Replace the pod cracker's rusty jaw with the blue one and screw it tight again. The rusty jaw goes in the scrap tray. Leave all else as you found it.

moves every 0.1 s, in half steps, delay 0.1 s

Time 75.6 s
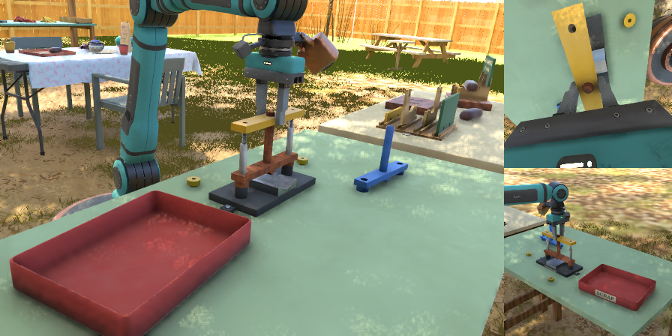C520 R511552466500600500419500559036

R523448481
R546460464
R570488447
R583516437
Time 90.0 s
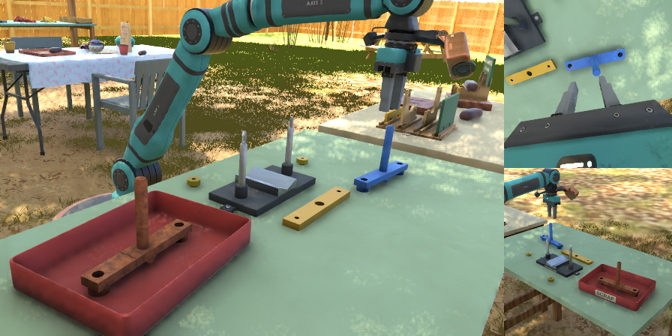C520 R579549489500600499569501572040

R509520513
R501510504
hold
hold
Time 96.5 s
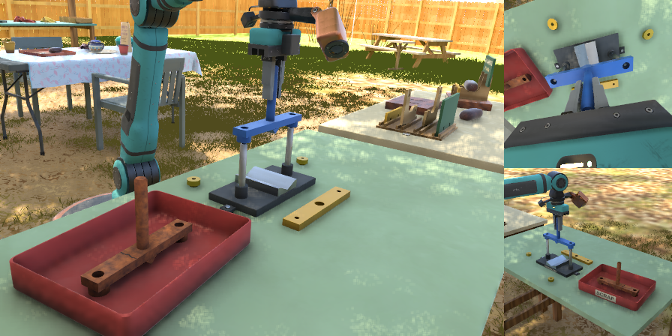C520 R511542467500600500560500580018

R497508500
R497506500
hold
hold
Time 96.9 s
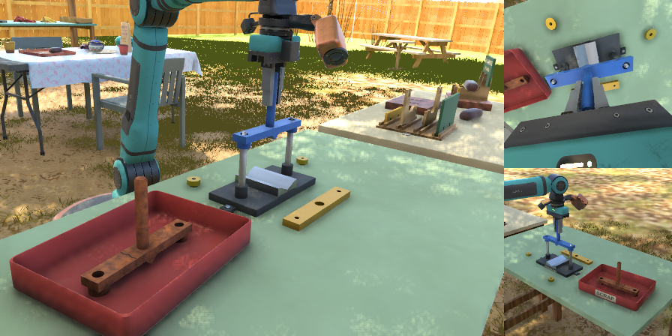C520 R511545467500600500560500580018

hold
hold
R496512501
R496532501
R497556500
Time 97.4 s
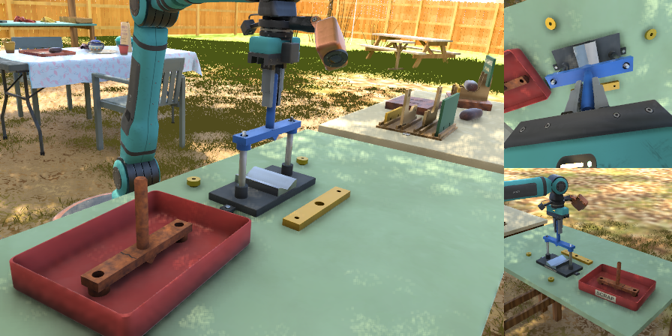C520 R511546467500600500560500580018

R497568500
R497568500
R496560501
R496546501
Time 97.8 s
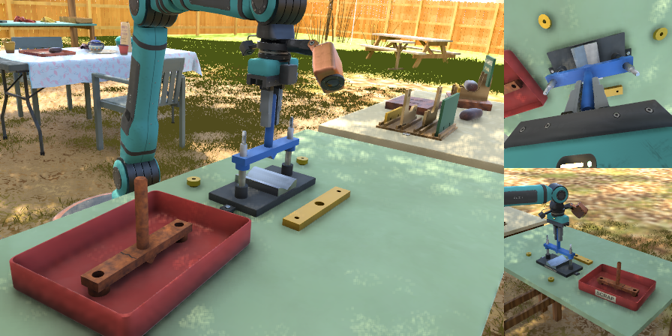C520 R511557467500600500560500580018

R497532502
R498516501
R498504501
R497498500
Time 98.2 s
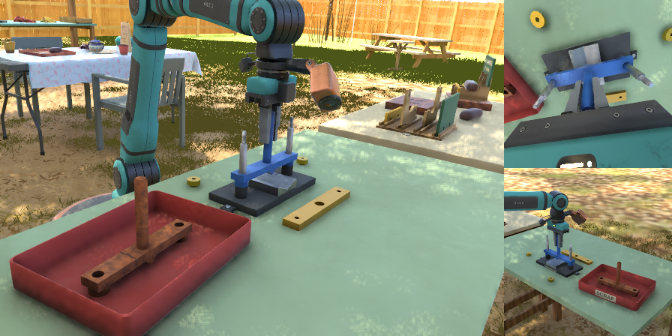C520 R511564467500600500560500580018

hold
hold
R497494500
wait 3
R498500501500500500522
R497502500
hold
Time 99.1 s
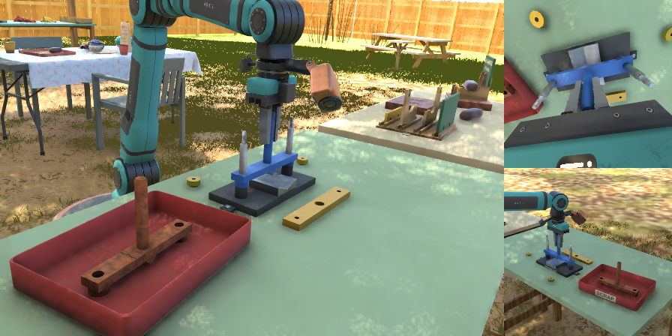C520 R511564467500600500560500580018

hold
R497496500
R496476501
R496448501
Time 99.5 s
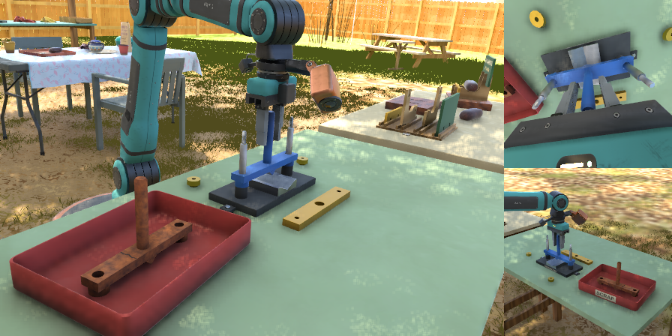C520 R511564467500600500560500580040

R496418501
R497402500500496500500
R502406499500488500500
R509426491500478500504
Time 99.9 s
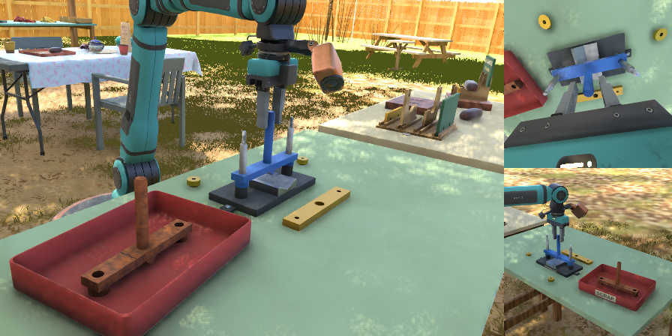C520 R511553467500600500559500580040

R525458480500464500500
R544490466500446500505
R565524450500424500500
R575554440500406500505
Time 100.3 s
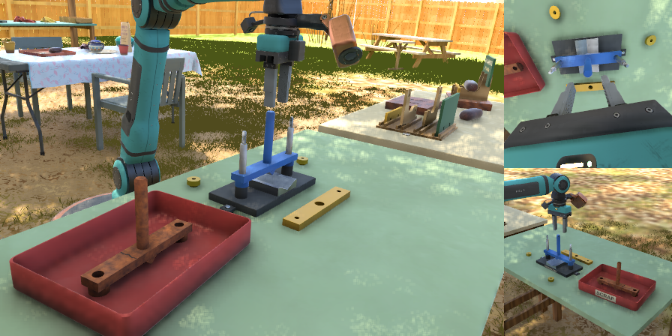C520 R514544464500600500544500590049

R579578438500396500500
R574594442500392500500
R567604449500390500500
R557612456500390500500
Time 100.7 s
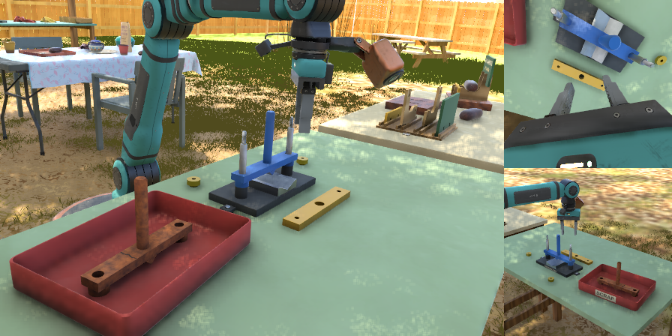C520 R527555454500600500489500599054

R543616467502394499500
R530610476502406499503
R515588487500430500500
R505562494500454500500
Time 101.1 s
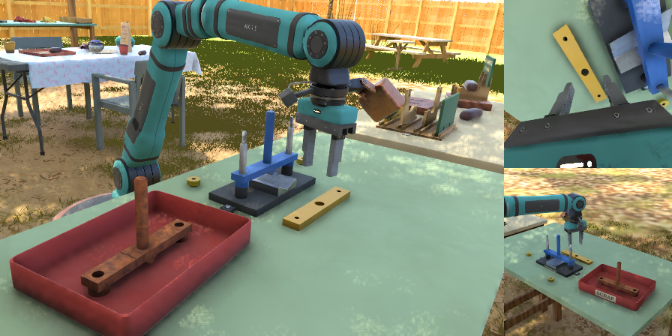C520 R536574448500600500434500575057

R500532497
R497514500
hold
hold
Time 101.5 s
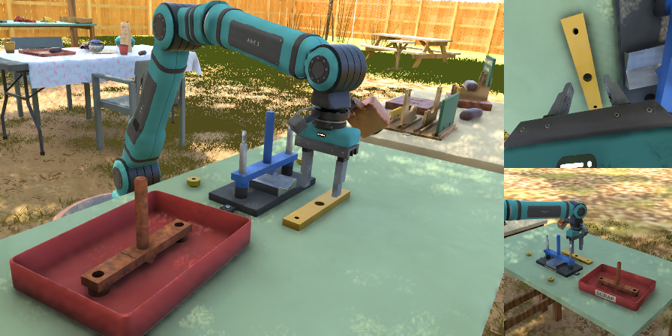C520 R537582447500600500420500560057

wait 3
R498512501
R500524500
R500536500
R499538498
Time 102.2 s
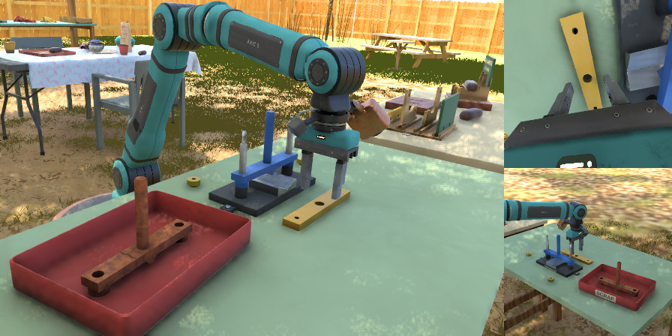C520 R537583447500600500420500560057

R497536500
R497532500
R497522500
hold
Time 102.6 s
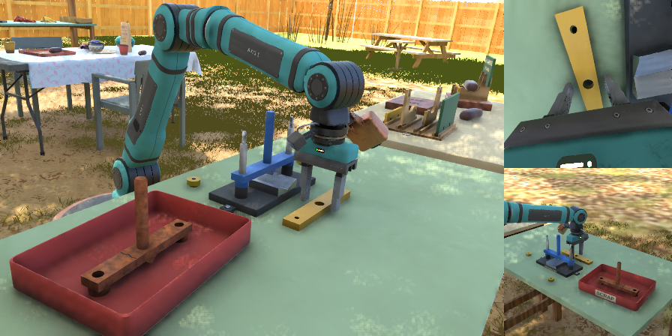C520 R537589447500600500420500560057

hold
hold
R498498501500500500460
R498498501500500500460
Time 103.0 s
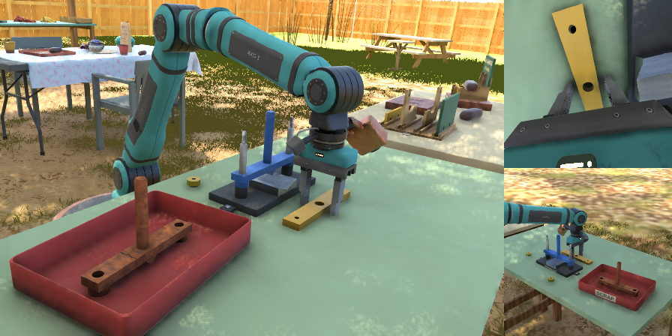C520 R537591447500600500420500560057

R498498501500500500460
R497500500499500498464
hold
hold
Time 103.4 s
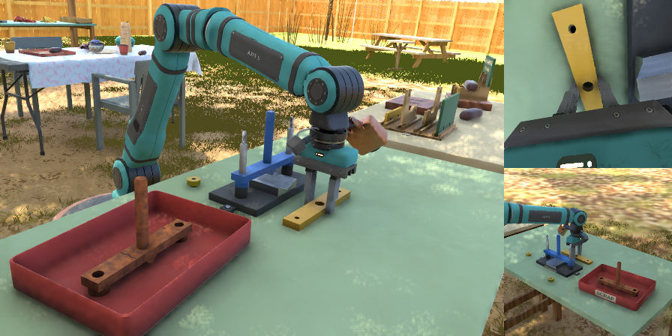C520 R537591447500600500420500560036

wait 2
R497480500
R496458501
R495422504
R492392506
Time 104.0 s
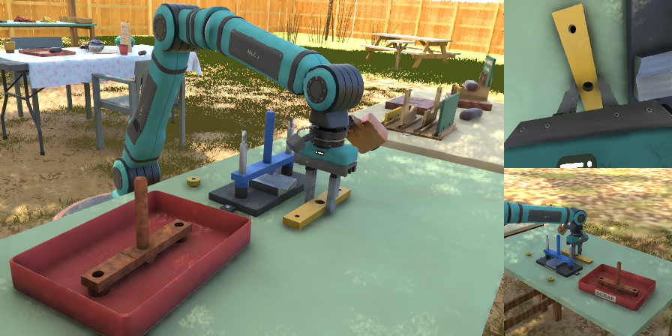C520 R537589447500600499420500560036

R489374508
R482368513
R472368520500498500500
R464370526
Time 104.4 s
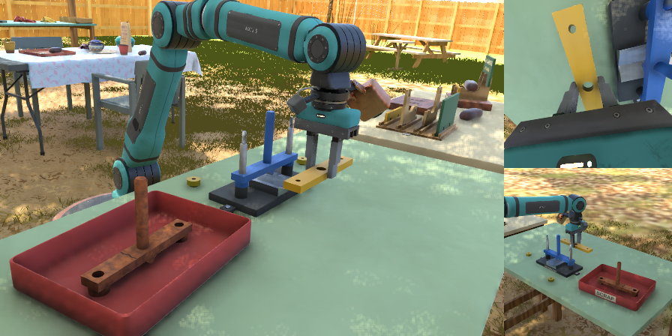C520 R536570448500600499420501560036

R451376535
R440386543
R426404554
R414424562
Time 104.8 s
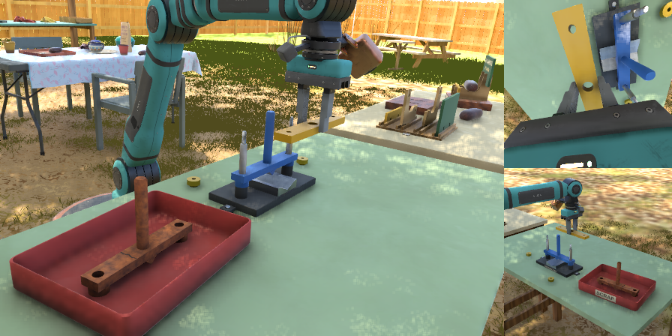C520 R529550453500600499420501560036

R411456565
R417484560
R440510543
R463522527
